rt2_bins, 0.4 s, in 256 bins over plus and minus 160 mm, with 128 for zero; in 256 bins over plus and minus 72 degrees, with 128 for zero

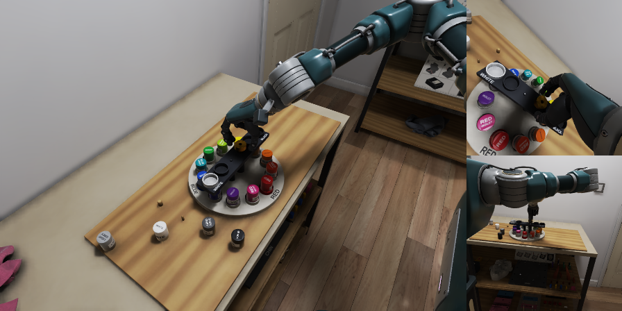R 526 -150 130, -1 -1 -100, 99 12 -1, 42, tips 15 18 124, 24 75 125, 6 76 126, -10 41 65, -21 40 58. Base. Camera 233 289 609, 42 -57 -71, -82 -58 -1

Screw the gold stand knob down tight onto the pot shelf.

0 128 128 128 128 128 182 145 128 128 128 128 128 128 128 128 128 128 128 128 128 128 129 128 128 128
